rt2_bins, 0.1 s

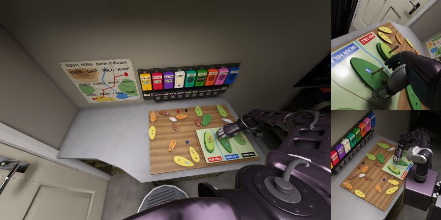R 308 -461 62, 1 0 -100, 14 99 0, 67, tips 12 -1 104, 18 79 105, 4 79 106, -10 79 102, -23 78 90. Base. Head -17 50. Camera 125 -27 683, 62 -19 -77, -29 -96 0

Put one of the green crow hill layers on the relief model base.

0 128 128 144 128 128 128 41 128 128 128 128 128 128 128 128 128 127 129 128 128 128 128 128 128 128 128 128
